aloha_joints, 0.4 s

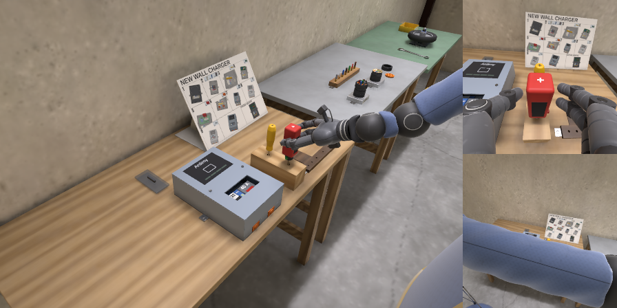R joints 75 95 -127 122 23 -30 167, 605 -619 191, 85 -8 -52, -7 -100 3, 64, tips 0 -44 177, 15 42 178, -15 43 178. Torso joints 923. Base. Camera 202 212 790, 50 -63 -60, -77 -64 2
[1.317, 1.652, -2.213, 2.123, 0.400, -0.519, 2.919, 0.42, 0.000, -0.044, 0.177, 0.015, 0.042, 0.178, -0.015, 0.043, 0.178, 0.923, 0.000, 0.000, 0.000]

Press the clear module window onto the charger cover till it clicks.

[1.321, 1.706, -2.182, 2.170, 0.357, -0.518, 2.910, 0.42, 0.000, -0.044, 0.177, 0.015, 0.043, 0.179, -0.015, 0.043, 0.179, 0.923, 0.000, 0.000, 0.000]
